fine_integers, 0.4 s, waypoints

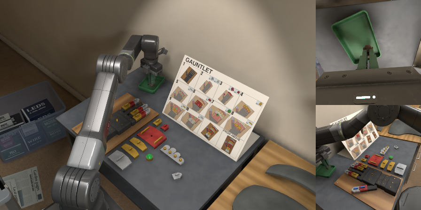R 715 383 43, 0 0 -100, 6 -100 0, 5. Base. Camera -113 -556 1057, 49 53 -69, 73 -68 0
71471,38267,4286,31374,906,-20,479,0,0,0

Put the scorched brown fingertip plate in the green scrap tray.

71559,38507,2864,31376,905,-25,0,3,3,1
